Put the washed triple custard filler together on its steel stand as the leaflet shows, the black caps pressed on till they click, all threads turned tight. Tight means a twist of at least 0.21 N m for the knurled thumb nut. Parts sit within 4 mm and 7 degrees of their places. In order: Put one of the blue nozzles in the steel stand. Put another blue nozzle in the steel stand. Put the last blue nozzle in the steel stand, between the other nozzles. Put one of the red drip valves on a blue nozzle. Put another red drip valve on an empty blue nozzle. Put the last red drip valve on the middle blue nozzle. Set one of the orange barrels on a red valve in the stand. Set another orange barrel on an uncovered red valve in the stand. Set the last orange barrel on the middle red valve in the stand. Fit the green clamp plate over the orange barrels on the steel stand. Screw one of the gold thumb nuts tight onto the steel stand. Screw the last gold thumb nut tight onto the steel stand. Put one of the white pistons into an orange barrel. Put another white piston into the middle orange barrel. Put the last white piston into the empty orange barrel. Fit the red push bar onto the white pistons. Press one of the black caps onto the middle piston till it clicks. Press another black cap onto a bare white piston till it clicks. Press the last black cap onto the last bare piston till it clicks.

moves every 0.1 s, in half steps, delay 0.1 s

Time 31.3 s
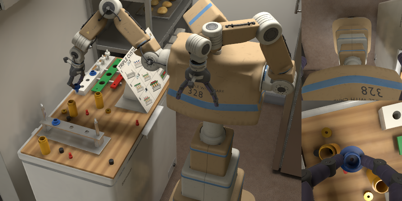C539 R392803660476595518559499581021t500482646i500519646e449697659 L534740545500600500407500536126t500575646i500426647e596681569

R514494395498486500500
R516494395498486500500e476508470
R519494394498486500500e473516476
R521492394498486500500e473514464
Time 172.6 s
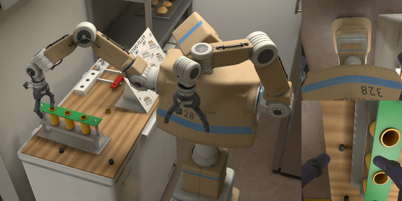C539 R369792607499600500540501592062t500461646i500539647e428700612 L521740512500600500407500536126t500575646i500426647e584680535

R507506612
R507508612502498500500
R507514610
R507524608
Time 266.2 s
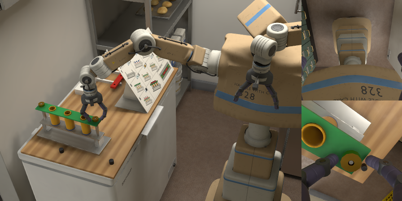C539 R425800595500600500595500531038t500473646i500527647e485712611 L587740539500600500407500536126t500575646i500426647e650681563

R504496501500386500500
R504496501498384500500
R504496501498384500500
R503496503500384502500
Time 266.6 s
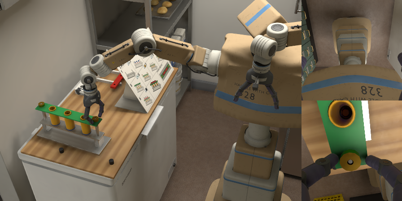C539 R425800595501600500541500591038t500473646i500527647e486712608 L587740538500600500407500536126t500575646i500426647e650681563

R504496501500386502500
R504496501500386500500
R502496500498388500500
R503498503498388500500
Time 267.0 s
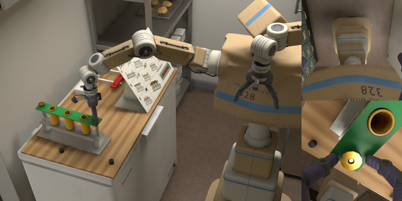C539 R425800594500600500461500592038t500473646i500527647e485714606 L587740538500600500407500536126t500575646i500426647e650681563

R503496503498386500500
R506496501500394500500
R506496501500432500500
hold
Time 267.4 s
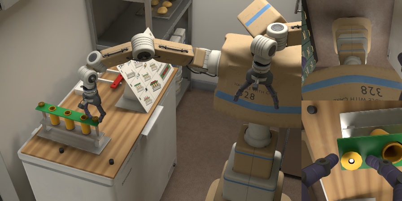C539 R425800595500600500408500539038t500473646i500527647e485717604 L587740539500600500407500536126t500575646i500426647e650681563

R503498503
hold
hold
R504496501500500500500
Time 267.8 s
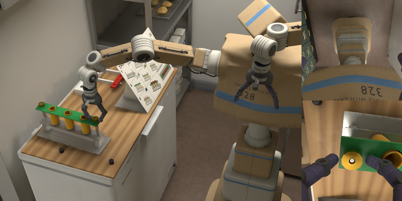C539 R425800595500600500406500534038t500473646i500527647e484717605 L587740539500600500407500536126t500575646i500426647e650681563

Rt500506500i500495500
R504496501
Rt500506500i500495500
Rt500506500i500495500
R504496501500502500500t500501500i500495500
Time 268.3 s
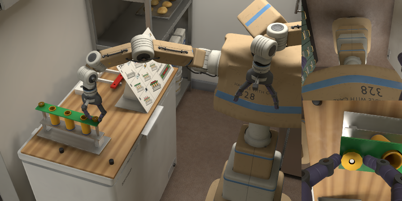C539 R425800594500600500406500534028t500478646i500523647e484717605 L587740539500600500407500536126t500575646i500426647e650681563

Rt500502499i500499500
R503498503500524500500t500514495i500481493
R504498501500564500500t500527487i500464481
R504496501500596502500t500536480i500454470
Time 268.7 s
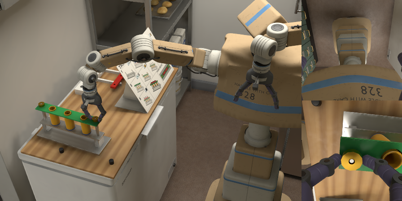C539 R425800595501600500411501545024t500480646i500520646e484716605 L587740539500600500407500536126t500575646i500426647e650681563

R504496501500608502500
R503494503500610500500
R502494502500612500500
R503494503500612500500
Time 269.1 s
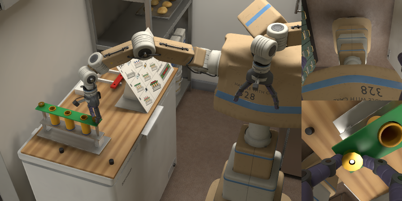C539 R425800594501600499468501595021t500481646i500519646e485714607 L587740538500600500407500536126t500575646i500426647e650681563

R503494503502608500500
R503494505502610500500
R503494505502610500500
R503494505500610502500
